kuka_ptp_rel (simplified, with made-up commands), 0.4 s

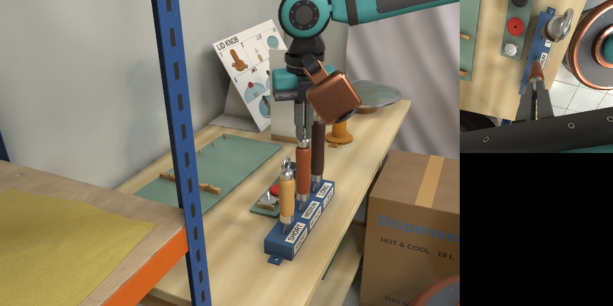R joints -35 -12 113 0 79 -101, 445 267 204, 0 -1 -100, -70 -72 0, 4. Camera -19 897 545, 66 -61 -44, -70 -71 -6

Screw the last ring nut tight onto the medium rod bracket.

PTP_REL {A1 0.08, A2 0.05, A3 -0.03, A4 0.17, A5 0.11, A6 47.89}
GRIP(0.5)
